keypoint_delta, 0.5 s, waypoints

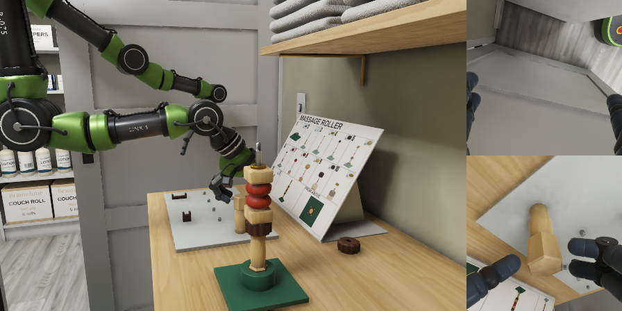R 14 288 773, 3 93 36, -97 -7 25, 43, tips 0 -30 129, 12 29 131, -12 30 131. L -136 271 1325, 0 100 0, -89 0 -46, 126, tips 0 75 145, 12 -74 147, -12 -74 147. Base. Camera 378, 0 22 98, 100 1 0

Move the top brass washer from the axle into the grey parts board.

R500512504493498501508500498t500504500i500496500m500496500 L500500500500500500500499500 B500500500
